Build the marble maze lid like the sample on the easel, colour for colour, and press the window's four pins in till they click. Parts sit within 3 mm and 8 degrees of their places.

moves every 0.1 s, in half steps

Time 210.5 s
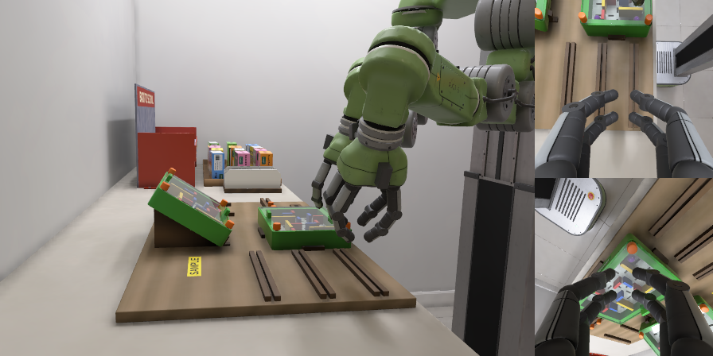C508 R537546469480597516435499424023t518481646i518520646m482519646r482481646e584508525 L538542413493591542599500515016t518516646i518484646m482484646r482515647e595490443

R463500592502526499500t500499500
R454500605500532500500
R450498613500534500500
R449500617502534499500
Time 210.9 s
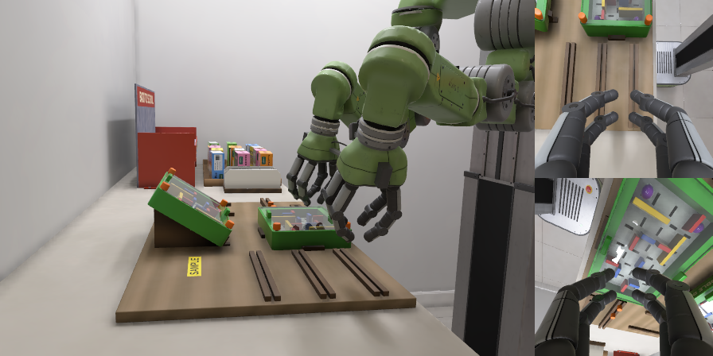C508 R526546495485597520418500443024t518480646i518520646m482519647r482481646e582509537 L538542413493591542599501515016t518516646i518484646m482484646r482515647e595490443

R449500617502534501500
R449498617502534501500
R449498617502534499500
R451500610500532500500
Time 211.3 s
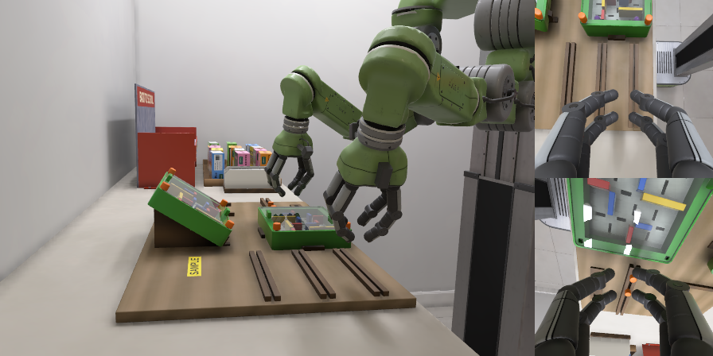C508 R515546520492597523406500465024t518480646i518520646m482519647r482481646e580509548 L538542413493591542599501515016t518516646i518484646m482484646r482515647e595490443

R457500600501530502500
R465500585502524501500
R472500569502520499500
R481504547502514499500
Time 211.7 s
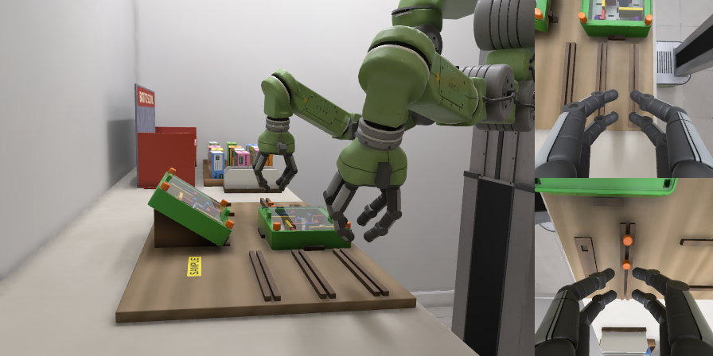C508 R507546537496597525402501482024t518480646i518520646m482519647r482481646e576509553 L538542413493591542599501515016t518516646i518484646m482484646r482515647e595490443

R490510528501508502500
R496520514
R500528506
R502524501
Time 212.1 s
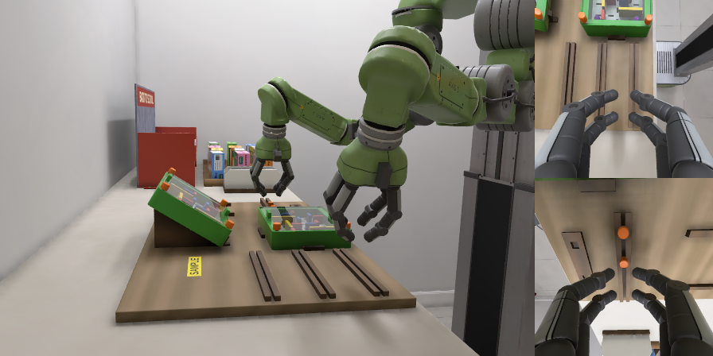C508 R506551539496597525401500484024t518480646i518520646m482519647r482481646e575513554 L538542413493591542599501515016t518516646i518484646m482484646r482515647e595490443

R502516499
R502508499
hold
hold
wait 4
